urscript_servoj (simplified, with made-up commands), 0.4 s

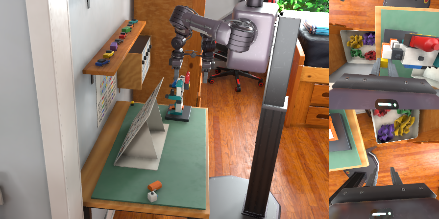R joints 93 80 -125 126 -62 -18 -59, 304 -320 139, 0 0 -100, 18 -98 0, 36. L joints 98 -19 -118 69 -64 17 10, 433 -144 190, 0 0 -100, -18 98 0, 20. Torso joints 760. Base. Camera -100 1712 954, 27 -85 -45, -94 -32 4
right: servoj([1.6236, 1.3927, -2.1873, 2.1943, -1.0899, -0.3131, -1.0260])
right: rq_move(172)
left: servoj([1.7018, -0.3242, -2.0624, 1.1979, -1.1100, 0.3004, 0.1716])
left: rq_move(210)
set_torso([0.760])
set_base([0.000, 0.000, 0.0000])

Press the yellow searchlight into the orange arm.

right: servoj([1.6232, 1.3930, -2.1875, 2.1934, -1.0894, -0.3127, -1.0268])
left: servoj([1.7009, -0.3155, -2.0617, 1.2098, -1.1091, 0.2931, 0.1742])
left: rq_move(223)
set_base([0.000, 0.000, -0.0004])
